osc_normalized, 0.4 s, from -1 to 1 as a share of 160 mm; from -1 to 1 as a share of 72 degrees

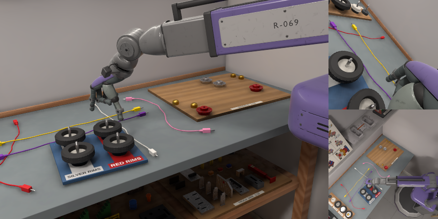R 628 340 94, 0 0 -100, 95 32 0, 65, tips 15 -10 122, 16 103 119, 6 37 89, -8 31 78, -18 32 70. Base. Camera -196 693 447, 77 -52 -37, -57 -82 -3

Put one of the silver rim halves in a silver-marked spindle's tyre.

[0.069, -0.279, 0.065, 0.000, 0.000, -0.015, 0.01, 0.000, 0.087, 0.001, -0.003, -0.080, 0.023, 0.000, 0.000, 0.000, 0.000, 0.000, 0.000, 0.000, 0.000, 0.000, 0.000, 0.000, 0.000]
